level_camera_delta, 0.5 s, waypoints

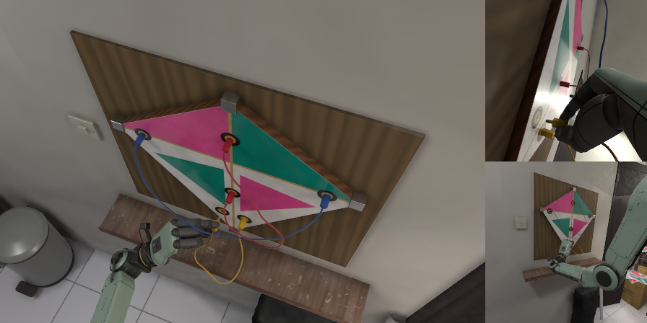R -75 1057 449, 98 7 19, 8 -100 -4, 0, tips 19 43 148, 22 68 150, 8 54 76, -13 51 68. Camera 2106, 0 85 52, 100 0 0

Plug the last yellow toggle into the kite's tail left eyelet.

R507502519507500498500t503522492i504478491m500499501r500500500
